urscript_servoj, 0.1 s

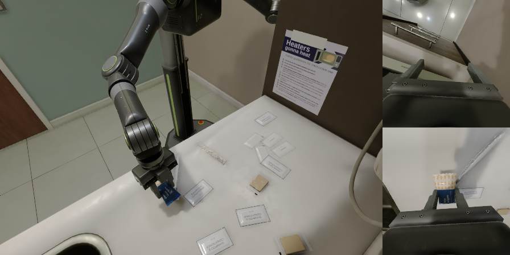R joints 14 65 55 64 -80 -17, 440 -706 65, 14 -3 -99, 18 98 0, 39. L joints 40 33 65 29 -107 -4, 607 428 91, 0 0 -100, 0 100 0, 110. Torso joints 831. Camera 724 -884 616, -47 54 -70, 80 59 -8
servoj([0.2514, 1.1301, 0.9612, 1.1183, -1.3965, -0.3018]) # right
rq_move(164) # right
servoj([0.7061, 0.5717, 1.1280, 0.5128, -1.8757, -0.0662]) # left
rq_move(0) # left
set_torso([0.831])

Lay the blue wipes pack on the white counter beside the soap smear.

servoj([0.1349, 1.1969, 0.9325, 1.2343, -1.3238, -0.3109]) # right
servoj([0.7067, 0.5710, 1.1271, 0.5116, -1.8754, -0.0664]) # left
